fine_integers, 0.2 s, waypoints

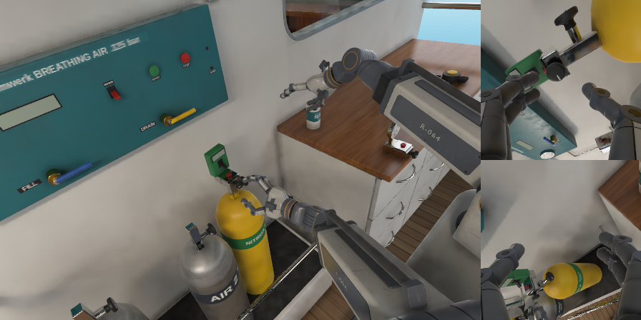R 647 -276 267, 77 10 -63, -37 -73 -58, 93, tips 0 -56 146, 12 55 146, -12 55 147. L 611 20 87, 98 19 -7, -16 53 -83, 53, tips 0 36 145, 12 -35 146, -12 -35 146. Camera 89 346 715, 66 -41 -63, -63 -76 -17
64665,-27552,26683,-23682,8646,-10683,9323,0,-5557,14553,1152,5465,14639,-1152,5487,14659,61127,1996,8684,-9282,13890,-6033,5343,0,3582,14546,1151,-3471,14646,-1152,-3472,14646

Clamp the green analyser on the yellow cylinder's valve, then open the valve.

64666,-27585,26718,-23679,8648,-10683,9383,0,-5580,14549,1152,5556,14706,-1151,5541,14655,62438,1852,8607,-8568,13951,-5879,4664,0,2882,14446,1151,-2971,14596,-1151,-2972,14596
